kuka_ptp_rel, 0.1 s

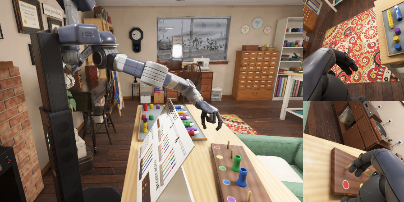R joints 80 78 -109 79 31 -78 95, 405 -620 104, -12 -20 -97, 17 -97 18, 48, tips 15 15 124, 24 78 126, 6 78 126, -10 41 66, -21 39 60. L joints 64 71 -52 115 73 -97 17, 442 249 331, 0 0 -100, -94 34 0, 49, tips 15 -15 124, 24 -79 125, 6 -79 125, -10 -40 66, -22 -39 59. Torso joints 675. Base. Camera -403 -1007 496, 68 68 -29, 71 -71 -1

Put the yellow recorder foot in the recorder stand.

R: PTP_REL {A1 -0.53, A2 0.25, A3 -2.21, A4 2.28, A5 -2.22, A6 0.38, A7 -1.34}
L: PTP_REL {A1 0.16, A2 -0.39, A3 -0.31, A4 0.19, A5 -0.32, A6 0.19, A7 -0.12}
L: GRIP(49.9)
SET_torso({t1 2.4})
